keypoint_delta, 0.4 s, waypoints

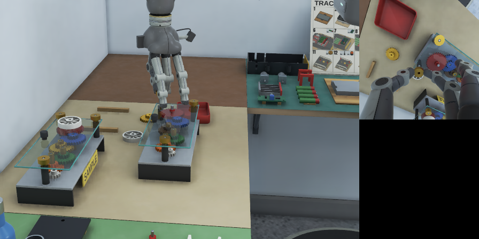R -49 466 1383, 0 100 0, 40 0 -92, 20, tips 0 -23 175, 30 95 176, 0 20 178, -30 95 176. Base. Camera 603, 0 37 93, 100 -1 0

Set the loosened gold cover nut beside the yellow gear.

R491492525511501489487501512t500507498i500500500m500488496r500501501 B500500500
